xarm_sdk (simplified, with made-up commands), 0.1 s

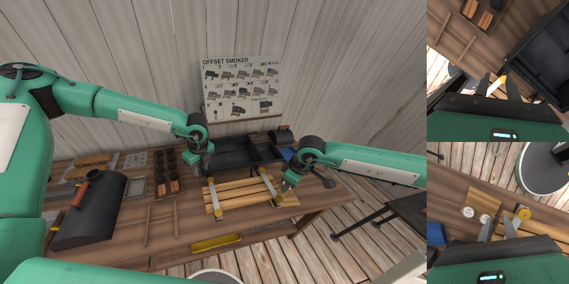R 478 -252 168, 0 1 -100, -75 66 1, 26. L 485 95 222, 0 0 -100, 77 -64 0, 36. Base. Head 6 41. Camera 139 7 680, 75 8 -66, 10 -99 0
right.set_servo_cartesian([477.7, -251.9, 168.1, 179.7, 0.4, -131.3])
right.set_gripper_position(201)
left.set_servo_cartesian([484.9, 95.4, 222.0, 179.9, -0.3, 50.2])
left.set_gripper_position(280)
base.move(0.0, 0.0, 0.0)
head.move(5.9, 41.0)

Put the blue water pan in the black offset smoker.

right.set_servo_cartesian([517.1, -283.8, 149.5, 179.6, 0.4, -133.8])
left.set_servo_cartesian([484.1, 133.6, 256.2, 179.9, -0.2, 42.3])
base.move(0.1, -0.1, 0.0)
head.move(5.8, 41.0)
